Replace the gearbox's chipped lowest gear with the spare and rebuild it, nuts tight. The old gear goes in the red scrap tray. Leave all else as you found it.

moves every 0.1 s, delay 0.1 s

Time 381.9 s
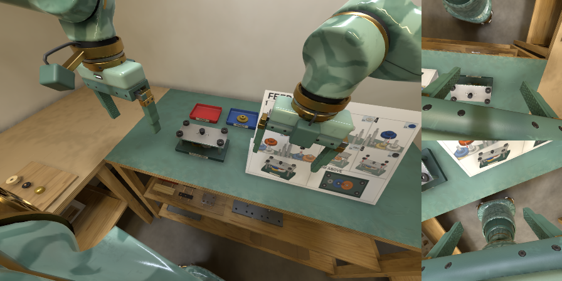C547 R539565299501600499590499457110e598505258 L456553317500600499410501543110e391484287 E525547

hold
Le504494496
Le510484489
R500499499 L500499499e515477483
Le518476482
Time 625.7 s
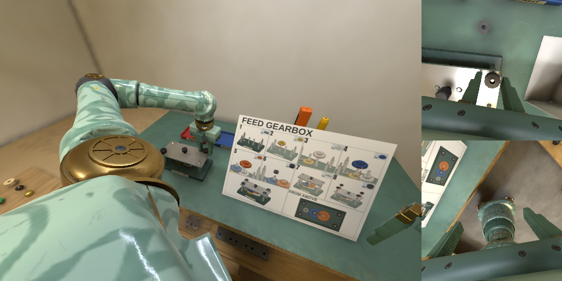C538 R572568258500600499546499411110e594508190 L494605366500600500591500460035e426534347 E562539

L500500499500443500500
L500500499500443500500
L500499500501443500500
L500499500501443500500e499501500
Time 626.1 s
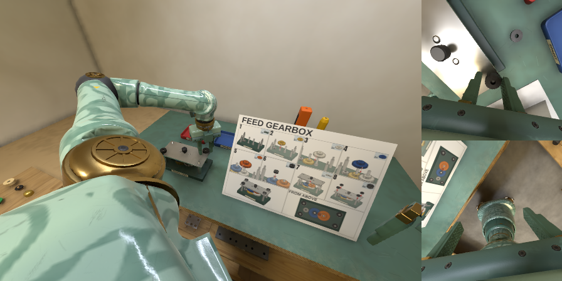C538 R572567258500600499546499411110e594508190 L494605366500600500590500543035e426533347 E562539

L500499500500443499500
L500500500500443499500
L499500500500442500500
L499500499500442500500
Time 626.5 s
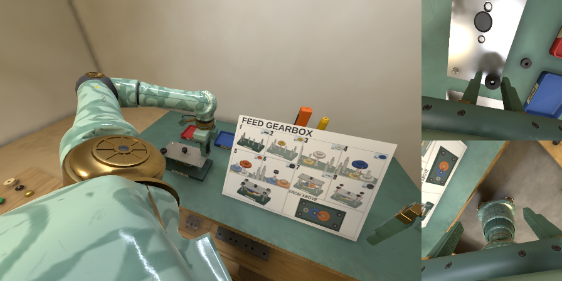C538 R572568258500600499546499411110e594508190 L494606366500600500515500599035e427533347 E562539

L500499499500443500500
L500499500500443499500e500501500
L500500500500443499500
L500500500500443500500
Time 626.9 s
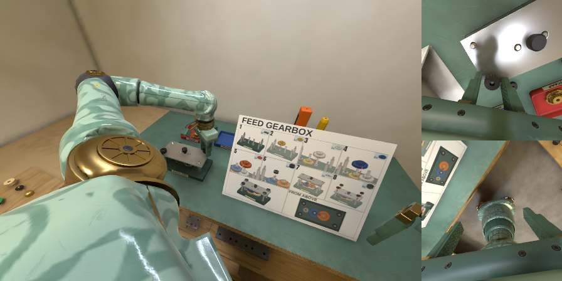C538 R572568258500600499546499411110e594508190 L494606366500600500443500582035e427532347 E562539

L500499499500443500500
L500499499501443500500
L499499500501443500500e500500500
L499500500500446499500
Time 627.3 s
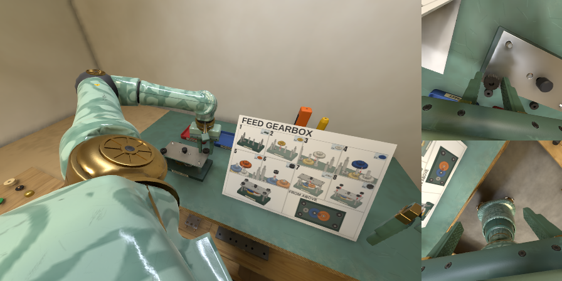C538 R572568258500600499546499411110e594508190 L494606366500600500401500510035e427532347 E562539

L500500500500462499500
L500500499500481500465
L500499499
L498499499500499500500
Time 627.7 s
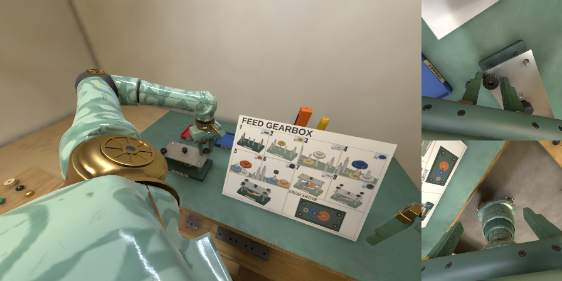C538 R572568258500600499546499411110e594508190 L495606366500600500411500455026e427531347 E562539

hold
hold
hold
L499499499500525500500
L499499499500549500500
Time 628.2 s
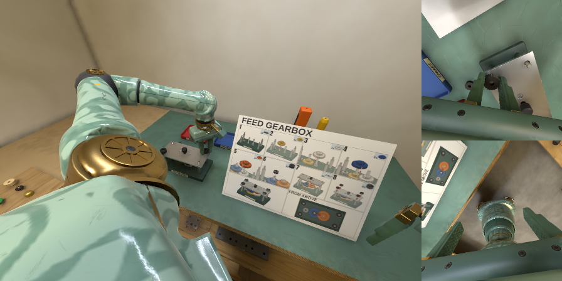C538 R572568258500600499546499411110e594508190 L494606366500600500409500457025e427531347 E562539

L499499499500558501500
L499499499500559501500e500504500
L499499499500559501500
L499499499500558501500
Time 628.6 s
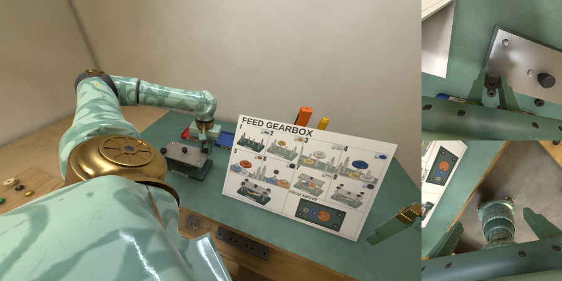C538 R572568258500600499546499411110e594508190 L494605366501600500409500541025e427531347 E562539

L499499499500558501500
L499499499500558501500
L499499499500558501500e499503500
L499499499501558501500
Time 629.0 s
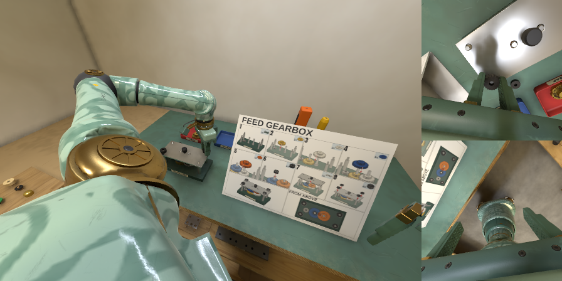C538 R572567258500600499546499411110e594508190 L494605366501600500472501596025e426532347 E562539

L500499499501558501500
L500499499500558501500
L500499498500558501500e498505500
L500499498500559501500
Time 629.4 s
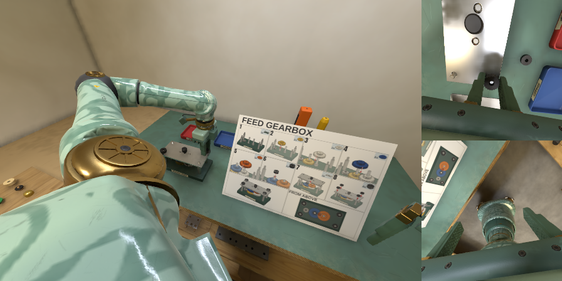C538 R572568258500600499546499411110e594508190 L494606367500600500556500583025e426533347 E562539

L499499498500559501500
L499499498500558500500
L499499498500558501500
L499499498500558501500
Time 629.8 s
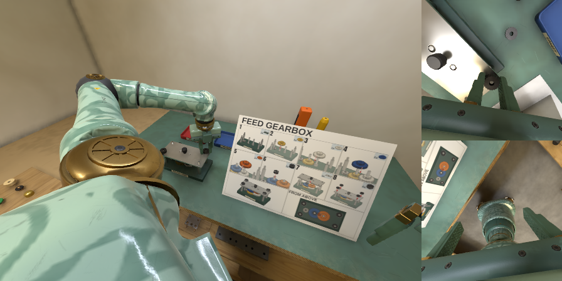C538 R572568258500600499546499411110e594508190 L494606367500600500599500510025e426534347 E562539

L499499498499558501500
L499499498500558501500
L499499498500558501500e499504500
L498499498500559501500
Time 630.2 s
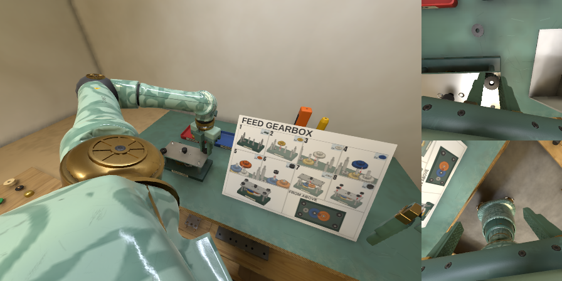C538 R572568258500600499546499411110e594508190 L495606367501600500572500430025e426534347 E562539

L498499498500559501500
L500500499500555501500
L500500499500535501500
L500499499500514500500
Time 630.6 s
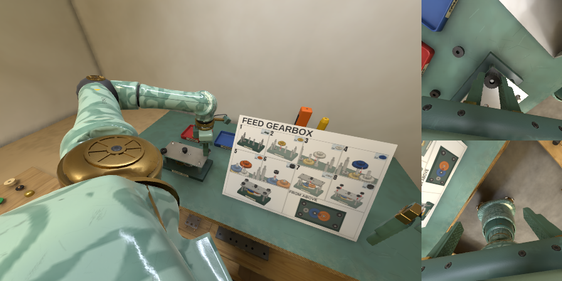C538 R572568258500600499546499411110e594508190 L494606367500600500500500400026e426535347 E562539

hold
hold
L501499498500500500513
hold
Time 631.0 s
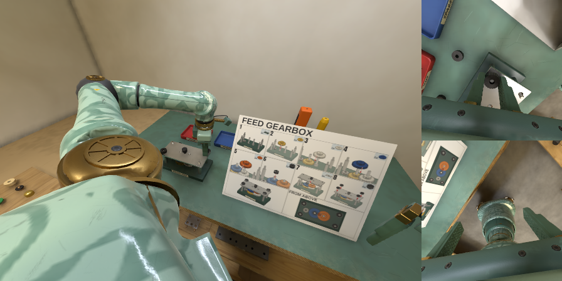C538 R572568258500600499546499411110e594508190 L494606366500600500495500400039e426535347 E562539

hold
L499500500
L499498500
L499489500
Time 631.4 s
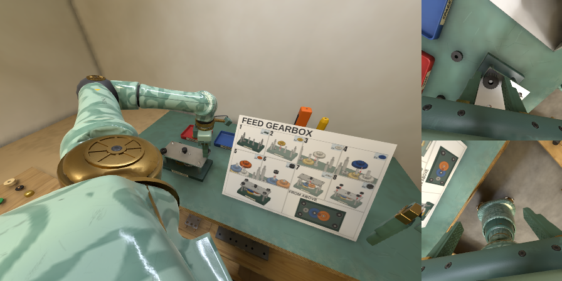C538 R572568258500600499546499411110e594508190 L494606366500600500495500400039e426535347 E562539

L500480501500496500500
L501481506500477500500
L501488512500457500500e502503502
L501497517500448499500
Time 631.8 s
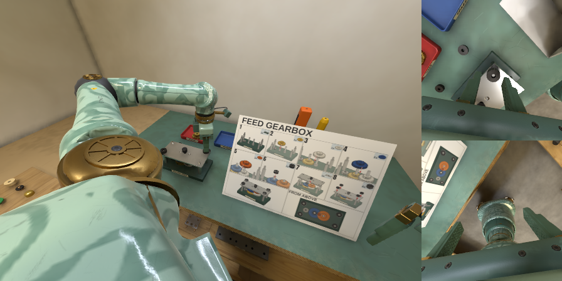C538 R572568258500600499546499411110e594508190 L494599368500600500518500402039e426534347 E562539

L502504520500446499500
L501509519500445500500
L501511518500445500500
L501513518501445500500
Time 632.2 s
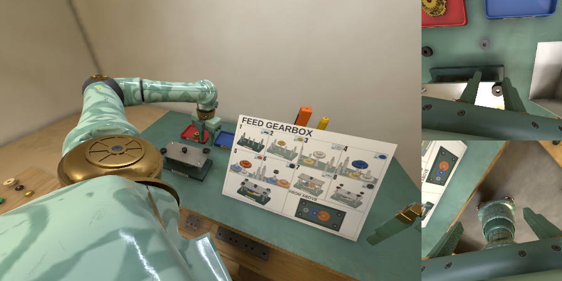C538 R572568258500600499546499411110e594508190 L495602377500600499589500455039e429535349 E562539

L502514517501446500500
L501514516501446500500
L501515515501446500500
L501517513501445499500
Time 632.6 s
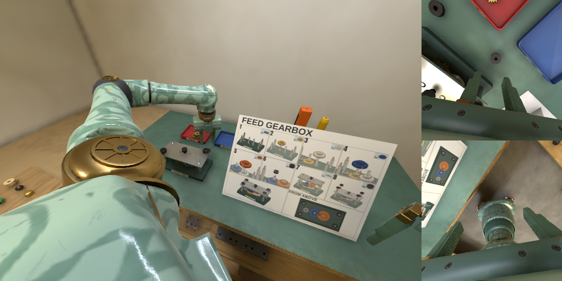C538 R572568258500600499546499411110e594508190 L496608384500600500597500525039e433536351 E562539

L501518511501445499500
L500519508500446500500
L500518504500450500500
L500511502501469500500
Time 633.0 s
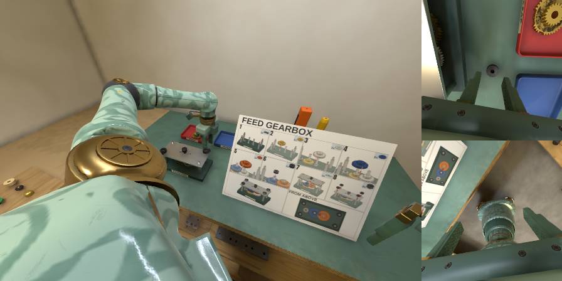C538 R572568258500600499546499411110e594508190 L496616388500600499548501588039e437539353 E562539

hold
L500500499500499500500
hold
L499501500
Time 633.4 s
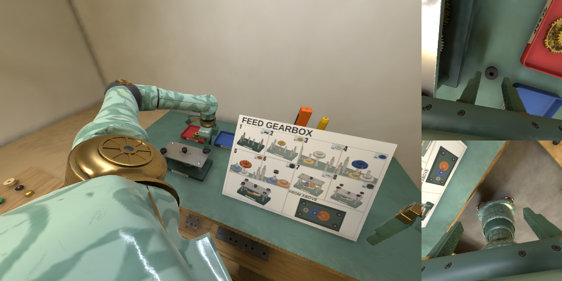C538 R572568258500600499546499411110e594508190 L497618388500600500531500595039e438540353 E562539

L499507499
L500515499
L500517499
L500515499
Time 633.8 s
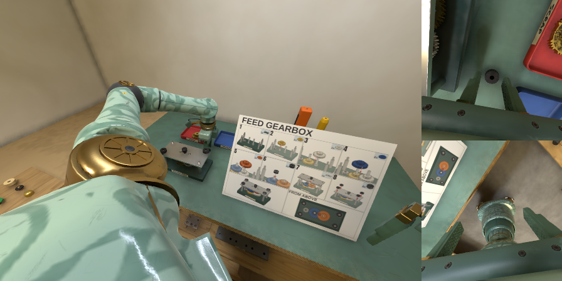C538 R572568258500600499546499411110e594508190 L497623388500600500531500595039e439540353 E562539

L499508499
L499502500
hold
L500500500500500500462
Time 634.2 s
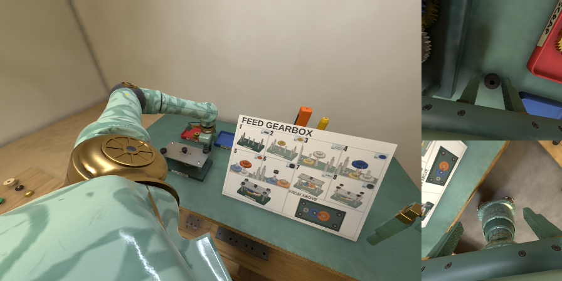C538 R572568258500600499546499411110e594508190 L496626388500600500531500595039e440542354 E562539

hold
L500499499
hold
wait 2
L500495500
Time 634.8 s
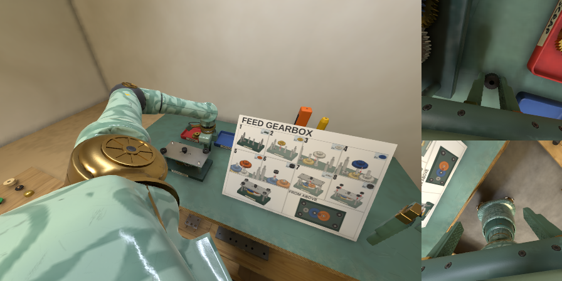C538 R572568258500600499546499411110e594508190 L496626388500600500531500595025e440542354 E562539

L500490500500497500500
L499479498500480500500
L499469496500462499500
L498463491500451499500
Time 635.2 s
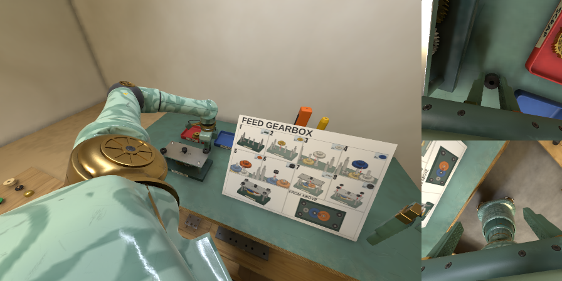C538 R572568258500600499546499411110e594508190 L496621388500600500519500598025e438540353 E562539

L497462486500447500500
L496464480500445500500
L494468474500444500500
L493472470499444499500
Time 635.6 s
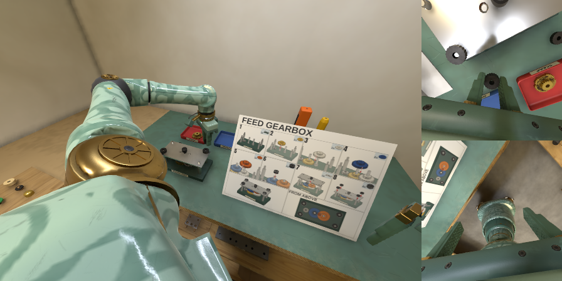C538 R572568258500600499546499411110e594508190 L495605382500600501445499583025e432535350 E562539

L493475467499444499500e482489488
L492481464499444500500
L491486461499444500500
L491494460499444499500
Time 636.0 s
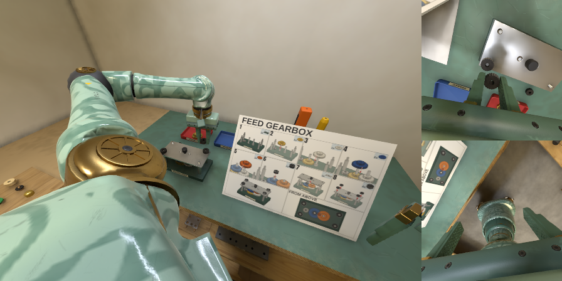C538 R572568258500600499546499411110e594508190 L492595369500600501401500515025e424529345 E562539

L492503461499444499500e489485488
L494515471499448500500e494492494
L496523482499454500500e499496499
L498517491500472500500e501499501
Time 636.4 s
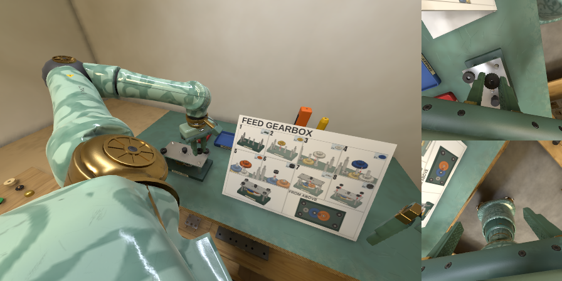C538 R572568258500600499546499411110e594508190 L488596354500600500422500438025e419523341 E562539

hold
hold
hold
L500504501
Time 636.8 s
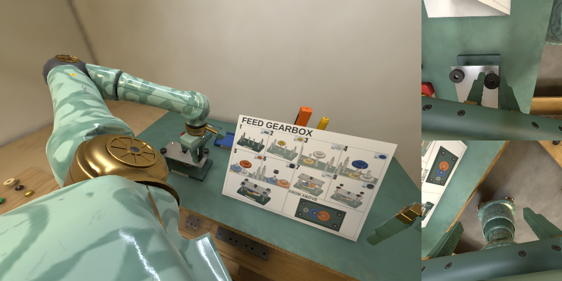C538 R572568258500600499546499411110e594508190 L488600351500600500439500420025e420523341 E562539

L501507501
L501509500
L501509500
L500507500
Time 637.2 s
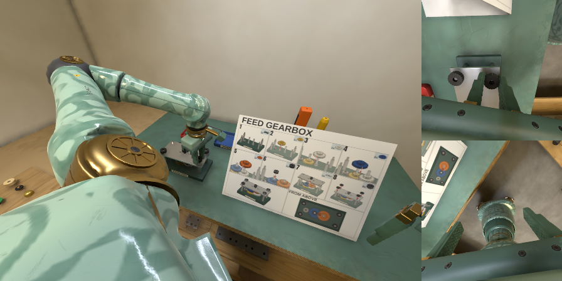C538 R572568258500600499546499411110e594508190 L488603351499600500439500420025e421524342 E562539

L500504500
hold
hold
L500503500500524499500
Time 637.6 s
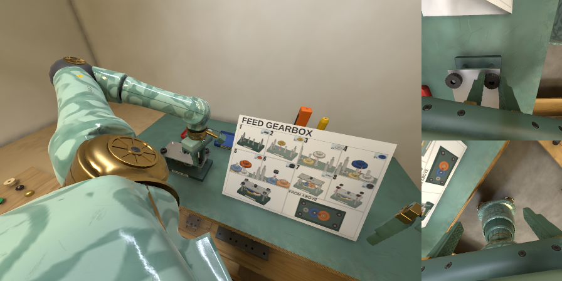C538 R572568258500600499546499411110e594508190 L488605352499600500439500421025e421524342 E562539

L500503500500549500500
L500503500500558500500e498506500
L500503500500559500500
L499503499500559501500
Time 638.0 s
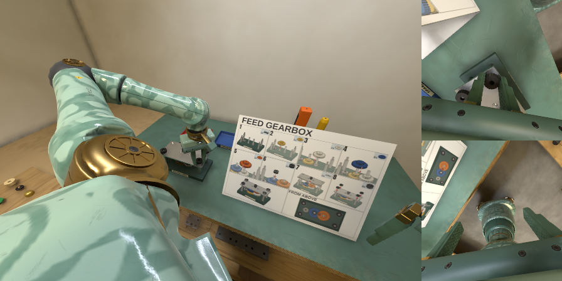C538 R572568258500600499546499411110e594508190 L488605352500600500403500476025e420525342 E562539

L499503499500559501500e499505500
L499503500500560501500
L499503500500560501500
L499503500500559501500e501506501
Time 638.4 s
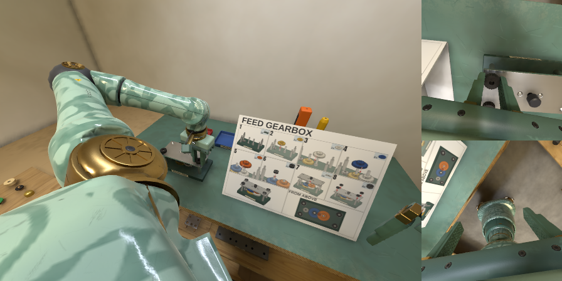C538 R572568258500600499546499411110e594508190 L488605352501600500420500560025e420526342 E562539

L499503500500559501500
L499503500500559501500
L499503500500560501500e501505501
L499503500500560501500
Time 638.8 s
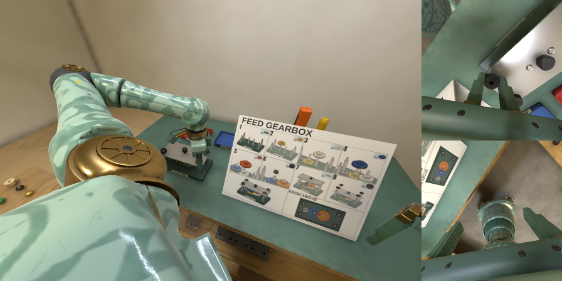C538 R572568258500600499546499411110e594508190 L488605352501600500506500600025e419528342 E562539

L499503500501560501500
L499503500501559501500e501506501
L499503500500559501500
L499503500500560501500
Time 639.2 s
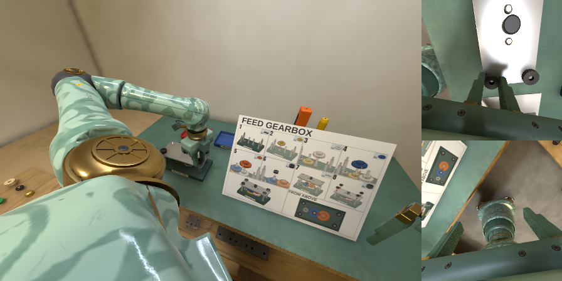C538 R572568258500600499546499411110e594508190 L488605352500600500574500567025e419530342 E562539

L499502500500560501500e500505500
L499502500500559501500
L500502500500559501500
L500502500500560501500e500504501
